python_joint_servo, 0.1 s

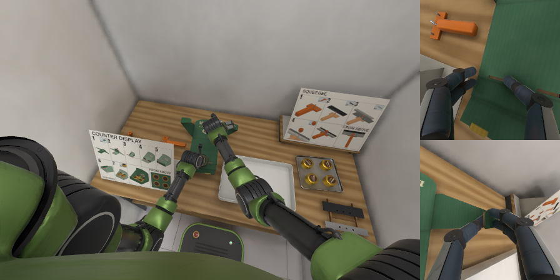R joints -35 29 60 -17 -66 96, 683 19 152, 66 -54 -51, 5 -65 76, 1, tips 0 -9 146, 12 7 147, -12 11 147. L joints -11 -8 96 11 -60 99, 494 193 32, 35 43 -83, 24 -90 -36, 47, tips 0 33 146, 12 -32 147, -12 -32 147. Torso joints 751. Base. Head 12 58. Camera 98 15 922, 52 11 -85, 21 -98 0
right.servo_j([-0.603, 0.504, 1.051, -0.299, -1.156, 1.678])
right.gripper.move(0.001)
right.move_thumb(0.000, -0.009, 0.146)
right.move_index(0.012, 0.007, 0.147)
right.move_middle(-0.012, 0.011, 0.147)
left.servo_j([-0.189, -0.144, 1.671, 0.191, -1.045, 1.722])
left.gripper.move(0.047)
left.move_thumb(0.000, 0.033, 0.146)
left.move_index(0.012, -0.032, 0.147)
left.move_middle(-0.012, -0.032, 0.147)
torso.move(0.751)
base.move(0.000, 0.000, 0.000)
head.move(0.207, 1.011)

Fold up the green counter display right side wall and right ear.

right.servo_j([-0.540, 0.466, 1.246, -0.036, -1.213, 1.635])
right.gripper.move(0.002)
right.move_thumb(0.000, -0.010, 0.145)
right.move_index(0.012, 0.009, 0.147)
right.move_middle(-0.012, 0.011, 0.146)
left.servo_j([-0.192, -0.138, 1.651, 0.181, -1.042, 1.726])
left.gripper.move(0.058)
left.move_thumb(0.000, 0.044, 0.147)
